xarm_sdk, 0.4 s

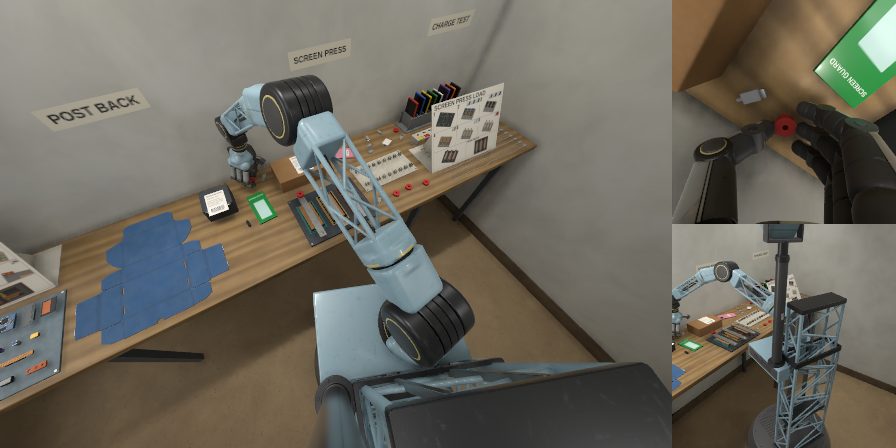R 786 486 34, 5 8 -100, -87 49 0, 28, tips 0 -25 175, 30 25 177, 0 26 178, -30 23 177. Base. Camera 9 195 804, 52 -7 -85, -14 -99 0
arm.set_servo_cartesian([786.1, 485.5, 33.5, -179.8, 5.6, -119.1])
arm.set_gripper_position(154)
arm.move_thumb(0.0, -24.8, 174.6)
arm.move_index(30.3, 24.7, 177.1)
arm.move_middle(0.0, 26.2, 177.8)
arm.move_ring(-30.3, 22.9, 177.0)
base.move(0.0, 0.0, 0.0)

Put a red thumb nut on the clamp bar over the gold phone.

arm.set_servo_cartesian([777.8, 462.1, 115.6, -179.6, 5.7, -122.9])
arm.set_gripper_position(73)
arm.move_thumb(0.0, -21.9, 173.7)
arm.move_index(30.3, 23.0, 177.1)
arm.move_middle(0.0, 21.1, 176.6)
arm.move_ring(-30.3, 21.8, 177.0)
